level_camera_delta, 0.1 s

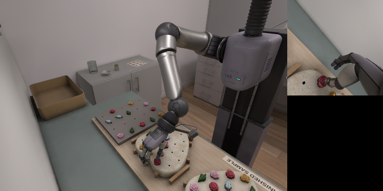R 8 486 387, -11 99 -8, -82 -14 -56, 32, tips 12 17 104, 20 62 105, 5 62 105, -8 34 53. Base. Camera 569, -2 51 86, 100 5 0

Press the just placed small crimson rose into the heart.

R499508499499500501501t500500500i500500500m500499500r500500502 B500500500
